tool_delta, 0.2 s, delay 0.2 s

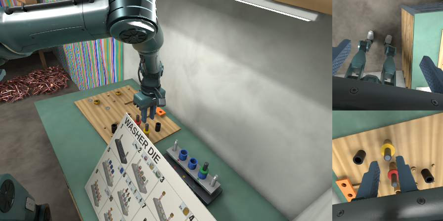R -9 508 592, 0 100 1, -75 0 -66, 27. L -684 199 700, 0 100 0, 94 0 33, 110. Base. Camera 637, 8 62 78, 99 -12 0

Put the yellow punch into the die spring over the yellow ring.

R499500537500500500500 B500500500
